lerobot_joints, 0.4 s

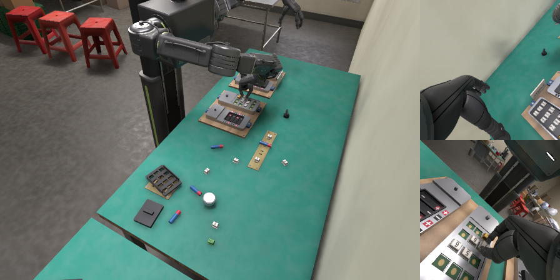R joints 90 -9 -114 76 133 -79 -116, 332 106 51, 0 1 -100, -99 -15 0, 2, tips 13 29 104, 14 48 105, 5 38 53, -8 36 47, -18 35 42. L joints -62 64 90 127 89 -82 10, 328 465 264, 0 0 -100, -100 0 0, 81, tips 13 10 103, 18 -89 104, 3 -90 105, -11 -90 102, -24 -88 86. Torso joints 695. Base. Camera 811 -768 763, -43 55 -72, 79 62 0
{"right_j1.pos": 90.0, "right_j2.pos": -9.3, "right_j3.pos": -114.4, "right_j4.pos": 76.3, "right_j5.pos": 132.6, "right_j6.pos": -78.9, "right_j7.pos": -116.0, "right_grip.pos": 2, "right_thumb_x.pos": 13.4, "right_thumb_y.pos": 28.9, "right_thumb_z.pos": 104.2, "right_index_x.pos": 14.2, "right_index_y.pos": 48.3, "right_index_z.pos": 104.9, "right_middle_x.pos": 5.3, "right_middle_y.pos": 37.9, "right_middle_z.pos": 53.2, "right_ring_x.pos": -8.3, "right_ring_y.pos": 35.6, "right_ring_z.pos": 47.3, "right_little_x.pos": -18.4, "right_little_y.pos": 35.2, "right_little_z.pos": 42.4, "left_j1.pos": -61.7, "left_j2.pos": 63.6, "left_j3.pos": 90.3, "left_j4.pos": 126.6, "left_j5.pos": 88.6, "left_j6.pos": -81.7, "left_j7.pos": 10.3, "left_grip.pos": 100, "left_thumb_x.pos": 12.7, "left_thumb_y.pos": 10.4, "left_thumb_z.pos": 103.3, "left_index_x.pos": 17.7, "left_index_y.pos": -89.1, "left_index_z.pos": 104.2, "left_middle_x.pos": 3.4, "left_middle_y.pos": -89.5, "left_middle_z.pos": 105.2, "left_ring_x.pos": -10.5, "left_ring_y.pos": -90.1, "left_ring_z.pos": 102.1, "left_little_x.pos": -23.7, "left_little_y.pos": -87.9, "left_little_z.pos": 85.7, "t1.pos": 694.9, "forward.pos": 0.0, "left.pos": 0.0, "turn_left.pos": 0.0}

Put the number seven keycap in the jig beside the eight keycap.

{"right_j1.pos": 87.2, "right_j2.pos": -8.7, "right_j3.pos": -112.7, "right_j4.pos": 75.7, "right_j5.pos": 128.9, "right_j6.pos": -79.8, "right_j7.pos": -114.9, "right_grip.pos": 1, "right_thumb_x.pos": 15.0, "right_thumb_y.pos": 40.0, "right_thumb_z.pos": 100.8, "right_index_x.pos": 15.6, "right_index_y.pos": 37.7, "right_index_z.pos": 100.7, "right_middle_x.pos": 5.3, "right_middle_y.pos": 37.9, "right_middle_z.pos": 53.1, "right_ring_x.pos": -8.4, "right_ring_y.pos": 35.0, "right_ring_z.pos": 47.9, "right_little_x.pos": -17.8, "right_little_y.pos": 34.4, "right_little_z.pos": 43.0, "left_j1.pos": -61.8, "left_j2.pos": 63.5, "left_j3.pos": 90.2, "left_j4.pos": 126.6, "left_j5.pos": 88.5, "left_j6.pos": -81.6, "left_j7.pos": 10.2, "left_grip.pos": 100, "left_thumb_x.pos": 12.7, "left_thumb_y.pos": 10.4, "left_thumb_z.pos": 103.3, "left_index_x.pos": 17.7, "left_index_y.pos": -89.1, "left_index_z.pos": 104.2, "left_middle_x.pos": 3.4, "left_middle_y.pos": -89.5, "left_middle_z.pos": 105.2, "left_ring_x.pos": -10.5, "left_ring_y.pos": -90.1, "left_ring_z.pos": 102.1, "left_little_x.pos": -23.7, "left_little_y.pos": -87.9, "left_little_z.pos": 85.7, "t1.pos": 695.9, "forward.pos": 0.0, "left.pos": -0.2, "turn_left.pos": 0.0}
